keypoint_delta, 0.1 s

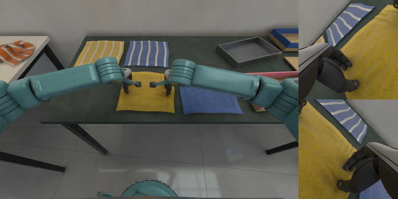R 85 453 378, 0 100 0, 5 0 100, 29, tips 15 22 124, 21 60 124, 4 72 124. L -99 452 387, 0 100 1, -5 1 -100, 36, tips 15 -23 124, 21 -74 125, 4 -76 126. Base. Head 0 55. Camera 469, 0 82 58, 100 0 0

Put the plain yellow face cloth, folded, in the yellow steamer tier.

R500503501502500519500500478t501515497i500492498m500493499 L500504500501499526498500473t502482496i500511498m500508498 B500500500
